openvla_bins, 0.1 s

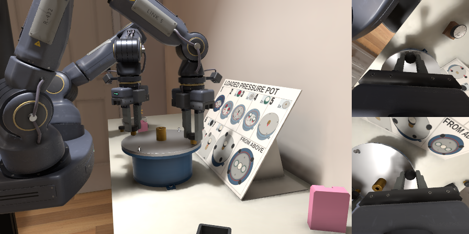R 45 46 694, 3 98 21, 68 14 -72, 29. L -130 29 796, 3 98 21, 59 -19 79, 29. Base. Camera 327, -3 -98 -21

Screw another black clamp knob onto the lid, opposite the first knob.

128 128 128 127 89 119 102 128 128 128 127 89 120 102 128 128 128
